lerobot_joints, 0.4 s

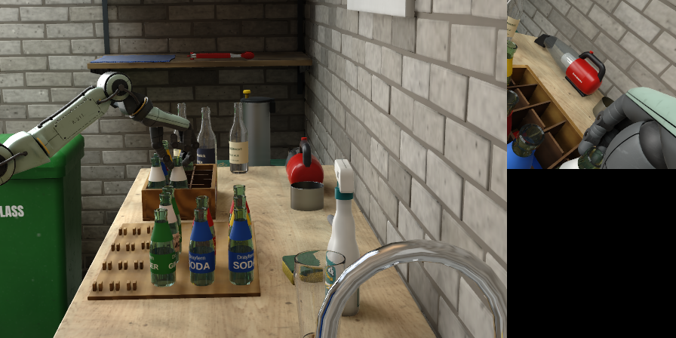R joints 42 15 107 -3 -76 5, 542 -406 1048, 13 -11 -99, 66 -73 17, 16, tips 20 38 148, 31 72 150, 8 74 149, -13 51 68. Torso joints 770. Base. Camera -1303 -1178 1466, 93 29 -22, 29 -96 -1
{"j1.pos": 42.2, "j2.pos": 15.4, "j3.pos": 107.0, "j4.pos": -3.1, "j5.pos": -75.6, "j6.pos": 5.3, "grip.pos": 14, "thumb_x.pos": 19.6, "thumb_y.pos": 37.7, "thumb_z.pos": 148.2, "index_x.pos": 30.8, "index_y.pos": 72.3, "index_z.pos": 150.0, "middle_x.pos": 8.0, "middle_y.pos": 73.6, "middle_z.pos": 148.9, "ring_x.pos": -13.3, "ring_y.pos": 51.3, "ring_z.pos": 67.8, "t1.pos": 769.6, "forward.pos": 0.0, "left.pos": 0.0, "turn_left.pos": 0.0}

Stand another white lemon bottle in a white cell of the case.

{"j1.pos": 42.2, "j2.pos": 15.5, "j3.pos": 107.2, "j4.pos": -3.1, "j5.pos": -76.0, "j6.pos": 5.3, "grip.pos": 17, "thumb_x.pos": 19.5, "thumb_y.pos": 35.6, "thumb_z.pos": 148.5, "index_x.pos": 30.6, "index_y.pos": 74.3, "index_z.pos": 150.3, "middle_x.pos": 8.0, "middle_y.pos": 74.6, "middle_z.pos": 148.9, "ring_x.pos": -13.3, "ring_y.pos": 50.5, "ring_z.pos": 68.4, "t1.pos": 769.6, "forward.pos": 0.0, "left.pos": 0.0, "turn_left.pos": 0.0}
